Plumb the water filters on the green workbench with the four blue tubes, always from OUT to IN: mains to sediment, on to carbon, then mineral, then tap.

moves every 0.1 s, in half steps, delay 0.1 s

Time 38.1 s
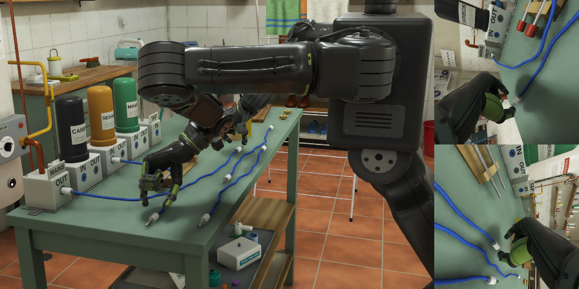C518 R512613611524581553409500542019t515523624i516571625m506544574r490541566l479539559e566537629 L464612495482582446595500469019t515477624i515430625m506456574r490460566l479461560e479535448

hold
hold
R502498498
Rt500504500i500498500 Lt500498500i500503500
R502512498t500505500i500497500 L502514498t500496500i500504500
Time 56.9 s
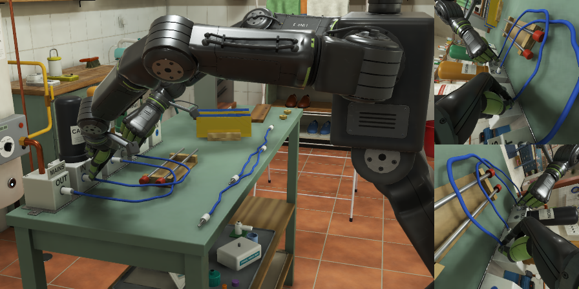C518 R437611577452586516470501405000t518535625i517552626m506544564r490541557l478541552e527529600 L422608531452586517469501405000t518460625i517450625m506456571r490459563l479460557e479527457

R501502506t501529488i505473487m500501499r500502499e510498514 L499510492r500500499
R505500505t500526490i504476489e509500516 L503508492m500500499
R506500503t500523491i504477490e508502512 L507508495l500500499
R506500503t501522492i504478491
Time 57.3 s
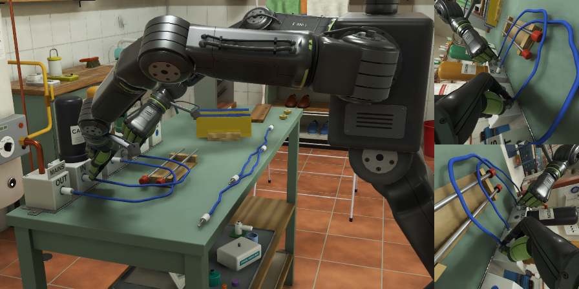C518 R438611577451586517469501405000t517536625i516553626m506545562r490543556l478541551e529528602 L422609530451585517469501405000t517459624i517449626m506456571r490459563l479460557e479527454

Rt501521492i504479491 L505506495m500500499r500499499
Rt501518494i503481493
Rt500512496i502487495m500499501r500500501
Rt500509497i502489496m500499503r500499502l501500501 Lr500500499l500500499
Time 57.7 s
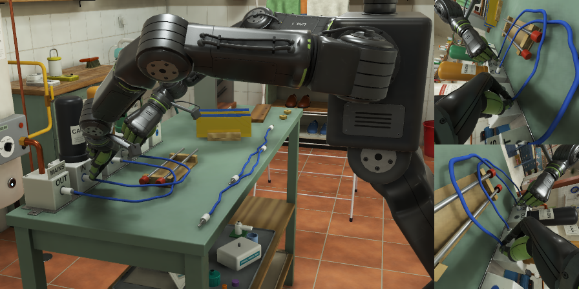C518 R438611577451586517469501405000t516536625i517554626m506545562r490543556l478541551e530528603 L422609530450585517469501405000t517459624i517448626m506456569r490459562l479460556e479526453

R504500501m500499504r500499503l501499502 Lm500500499
R506500499t500510497r500499503l501499502
Rt500511497i502486496
Rt501512497i503485495
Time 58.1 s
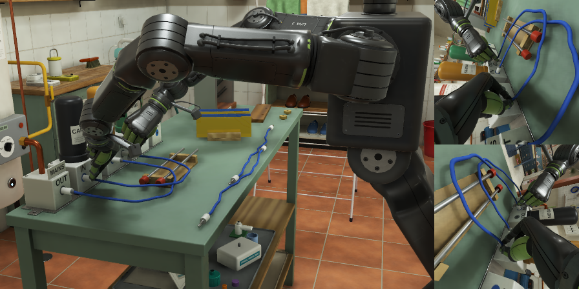C518 R438611577451585517469501405000t515537624i516555626m506544566r490542559l479540553e530528603 L422609530450585517469501405000t517459624i517448626m506456569r490459561l478460555e479526453

Rt501513496i503483494m500500499r500500499
Rt502514495i503482493l500501499
R504500499t501514495
Rt501507497i502490496m500500501r500500501l500500501 Lt499498499i500501499m500500501r500500501l501500501
R502500500t500495499i499504499m500499505r500500502l501499504 L503506496t499509500i499488501m500500504r500500502l500500502
Rt500487500i498516500m500500506r500499507l500499503 Lt498517500i498480501m500500505r500499503l500501504
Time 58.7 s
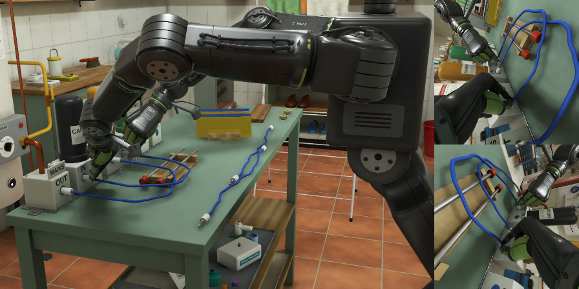C518 R438611577451585517468501405000t515537624i517556626m506544566r490542559l479541554e530528603 L422609530450585517469501405000t516459624i516447626m506456569r490459561l479460556e479526453

R502498498t500485500i499515499m500501504 L502504498t499517500i499483499m500501504r500500502
R502494498t500490500i499511499m500500502l500500502 L502496500m500500502r500500502l500500502
R507488497500500502500t500496500i500503499m500500502 L506490499t500504500i500498499
R511478498501506508500 L509478494505494507500r500501501
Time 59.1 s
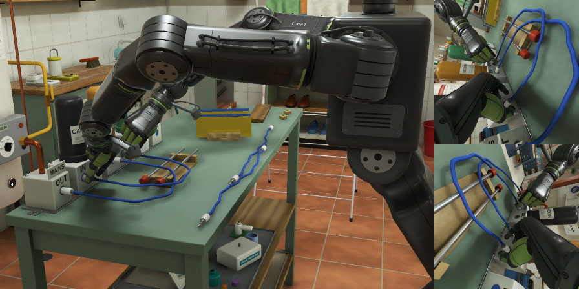C518 R438611577451586517469501405019t515523624i515571625m507544572r490541566l479540557e530528603 L422609530451585516469501405018t515476624i515429625m506457574r490459564l478461559e479526453

R516466501499514516500m500500502l500500501 L512468490510486512500r500501501l501500500
R527454507499520518500 L519456483512480514500
R537448511497524516500 L527450476512476512500
R544452514496528513500l500499501 L529452473510472510500
